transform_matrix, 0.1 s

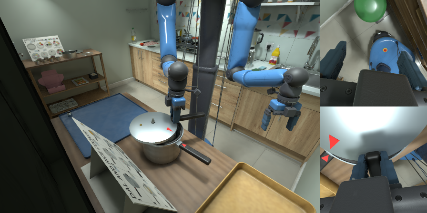R 487 46 178, 1 -2 -100, -71 -70 1, 26. L 311 452 160, 5 5 -100, 44 -90 -2, 94. Base. Camera 1031 291 620, -73 -43 -54, -50 87 -2
right matrix: 0.702 -0.712 0.014 0.487 -0.712 -0.702 -0.023 0.046 0.027 0.006 -1.000 0.178; gripper: 0.026
left matrix: 0.898 0.438 0.048 0.311 0.436 -0.899 0.050 0.452 0.065 -0.023 -0.998 0.160; gripper: 0.094
base: 0.000 0.000 0.000

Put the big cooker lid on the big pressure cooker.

right matrix: 0.596 -0.802 0.026 0.484 -0.802 -0.597 -0.031 0.074 0.041 -0.003 -0.999 0.176; gripper: 0.000
left matrix: 0.898 0.438 0.049 0.310 0.436 -0.899 0.049 0.452 0.065 -0.023 -0.998 0.161
